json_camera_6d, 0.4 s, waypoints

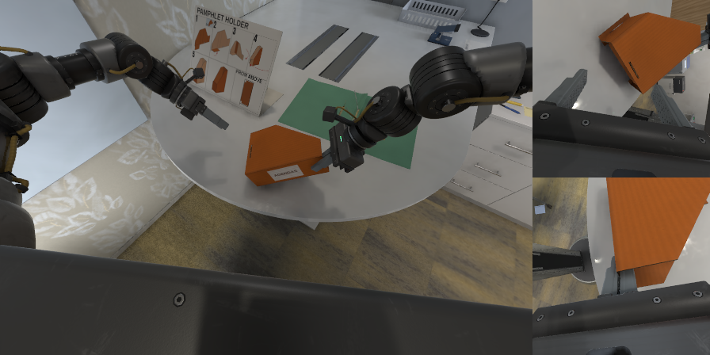R 134 -32 535, -50 43 75, 8 -84 54, 1. L -137 -164 622, 76 52 40, 31 25 -92, 95. Base. Head 6 57. Camera 1620, 0 -54 -84
{"right": {"position": [0.134, -0.032, 0.535], "rotation": [-0.864, -0.328, -0.383, 0.080, -0.839, 0.538], "gripper": 0.001}, "left": {"position": [-0.137, -0.164, 0.622], "rotation": [0.575, -0.817, -0.031, 0.309, 0.252, -0.917], "gripper": 0.095}, "base": [0.000, 0.000, 0.000], "head": [0.108, 0.998]}

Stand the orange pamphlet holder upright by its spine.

{"right": {"position": [0.167, -0.069, 0.488], "rotation": [-0.991, 0.035, -0.129, -0.099, -0.837, 0.539], "gripper": 0.000}, "left": {"position": [-0.137, -0.164, 0.623], "rotation": [0.575, -0.818, -0.031, 0.309, 0.252, -0.917], "gripper": 0.095}, "base": [0.000, 0.000, 0.000], "head": [0.111, 0.997]}
